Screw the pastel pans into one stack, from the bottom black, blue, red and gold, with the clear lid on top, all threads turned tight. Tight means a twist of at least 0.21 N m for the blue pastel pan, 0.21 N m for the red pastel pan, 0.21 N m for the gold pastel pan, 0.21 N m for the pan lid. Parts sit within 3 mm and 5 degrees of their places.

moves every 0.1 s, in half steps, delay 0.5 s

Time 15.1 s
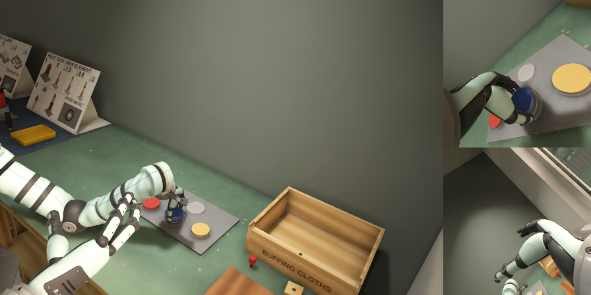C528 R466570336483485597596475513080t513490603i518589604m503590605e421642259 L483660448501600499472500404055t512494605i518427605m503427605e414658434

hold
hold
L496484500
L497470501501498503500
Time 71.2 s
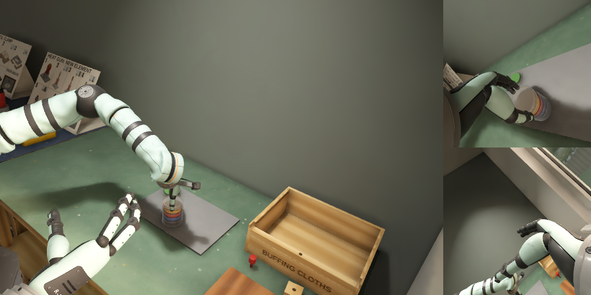C528 R466569336483485597596475513080t513490603i518589604m503590605e420642259 L481650448500600500503500400055t513493605i518426605m503426605e421581461

L497508503
L497508501500506500500
L497506501500530500500
L497508503499560502500
L497508503499584502500
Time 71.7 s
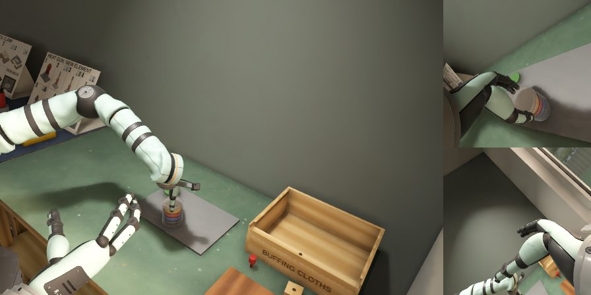C528 R466569335483485597596475513080t513490603i518589604m503590605e420642259 L481650448500600500503500400055t513493605i518426605m503426605e421582461

L497508503497598501500
L497508503498604499500e449532584
L497508503498604499500e445536578
L497508503499604502500e444540571
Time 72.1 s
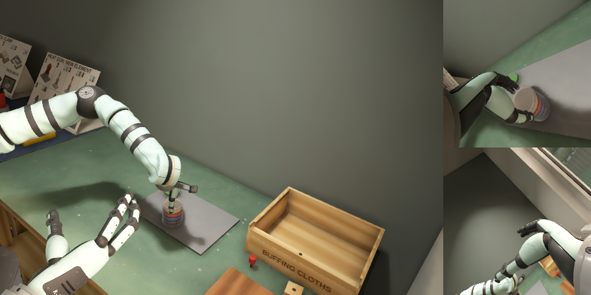C528 R465569335483485597596475513080t513490603i518589604m503590605e420642259 L481651448500600500493500400055t514493605i518425605m503426605e420583464

L497508503499606502500
L497508503497606501500
L497508503497606501500
L499508504498606499500
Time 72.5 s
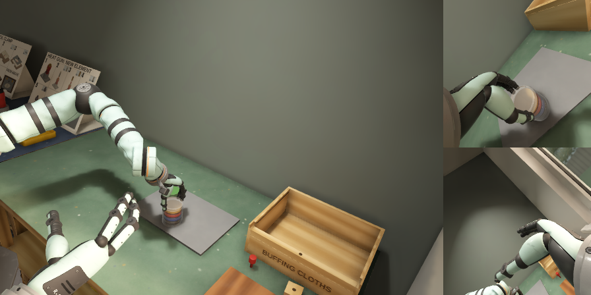C528 R465569336483485597596475513080t513490603i518589604m503590605e420642259 L480652448500600500430500428055t514493605i517426605m503426605e411587480

L499508504498604499500
L500508504497604501500
L500508504497606501500
L499508502498606499500
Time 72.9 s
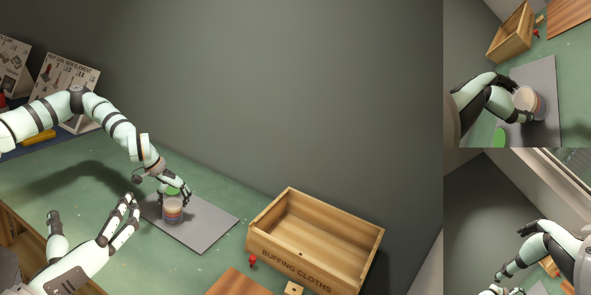C528 R465569336483485597596475513080t513490603i518589604m503590605e420642259 L480652448499600501400499500055t514493605i517425605m503426605e399594493

L499506502498602499500
L500506500499592502500e569530430
L500506500500576500500t500465491i499525497e561530429
L499506502500544500500
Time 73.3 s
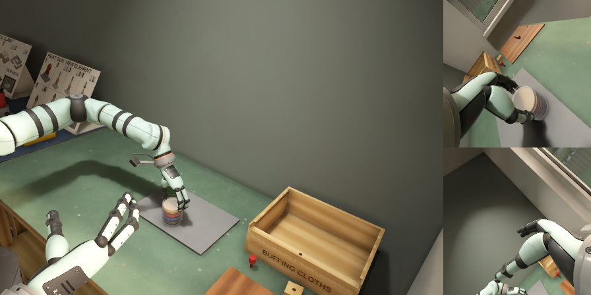C528 R465569335483485597596475513080t513490603i518589604m503590605e420642259 L481652449499600501430499571055t514493605i518425605m503426605e399603495

hold
hold
hold
L497502501t499473495i500519499m501510499
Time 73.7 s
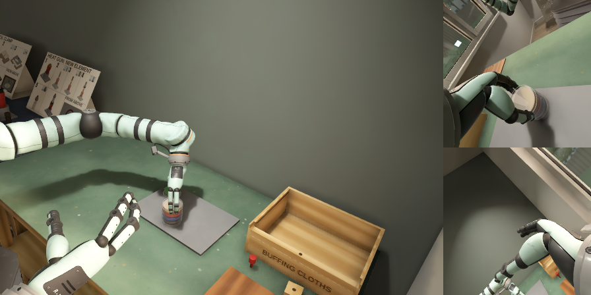C528 R465569335483485597596475513080t513490603i518589604m503590605e420642259 L481652449500600500498500600055t515493605i518425605m503426605e412611484

L496498500t499491500i500506500m500504500e504510495
L497496501t500501500i500499500m500499500e505514493
Li500499500m500499500e505510493
L496496500500496500500t500501500i500498500m500498500
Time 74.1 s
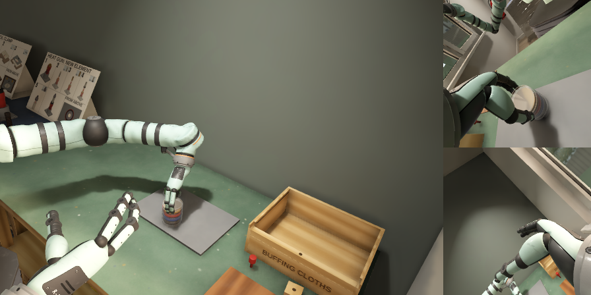C528 R465569335483485597596475513080t513490603i518589604m503590605e420642259 L481652449500600500517500599055t515493604i517425605m503426605e416612478

L496494500500490500500t500501500i500498500m500498500
L496494500500470500500t500505500i500495500m500495500
L494496498500446500500t499510500i500491500m500491500
L494496500500420500500t499507500i500494500m500494500
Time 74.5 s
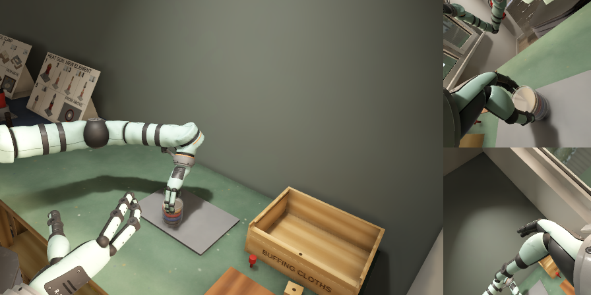C528 R466570336483485597596475513080t513490603i518589604m503590605e420642259 L481652449500600500517500599058t514495604i518424605m503425605e416614478

L496496500499402497500t499503500i500499500m500498500
L497496501499396497500t499499500i500504500m500502500
L497496501499394497500
L496494499499394497500
